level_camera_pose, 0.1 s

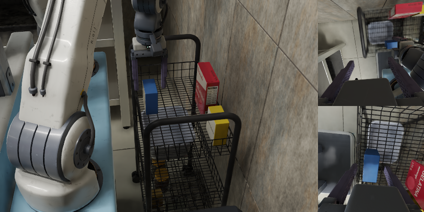R -27 552 796, 0 100 -1, 99 0 15, 64. L -31 341 915, 0 100 0, 15 0 -99, 80. Camera 1129, 0 62 78, 100 0 0
R493638449500600499599500515064 L492585479500600500515500401080

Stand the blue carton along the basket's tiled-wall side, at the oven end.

R493639449500600500599500515064
